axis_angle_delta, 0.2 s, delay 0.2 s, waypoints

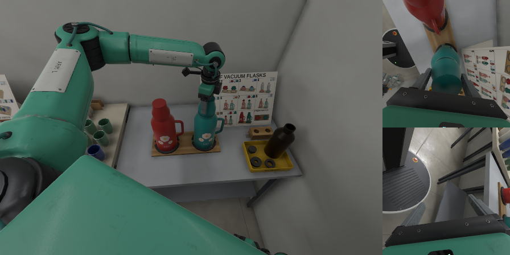R 218 -60 -6, -5 73 -68, 32 65 69, 110. L 609 208 274, 0 0 -100, 100 6 0, 74. Base. Head 27 50. Camera 122 36 738, 57 29 -77, 45 -89 0

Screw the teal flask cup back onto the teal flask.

right position: 0.0 0.0 0.0; rotation: -0.04 -0.62 0.79 0.6
left position: 0.0 0.0 -0.6; rotation: 0.64 0.64 -0.43 0.4; gripper: 6.5
base: 0.0 0.0 0.0
